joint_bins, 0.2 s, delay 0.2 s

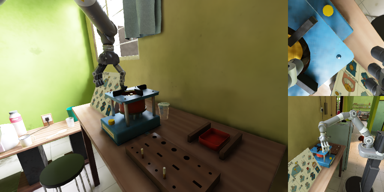R joints 11 38 45 85 -46 81 -114, 618 213 274, -5 7 -100, -60 79 8, 109, tips 0 -67 176, 30 65 178, 0 65 178, -30 65 178. Torso joints 923. Base. Camera 233 -449 400, 67 69 -28, 70 -71 -7

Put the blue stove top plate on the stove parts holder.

127 133 126 131 128 119 133 184 128 128 128 128 128 128 128 128 128 128 128 128 128 128 128 128
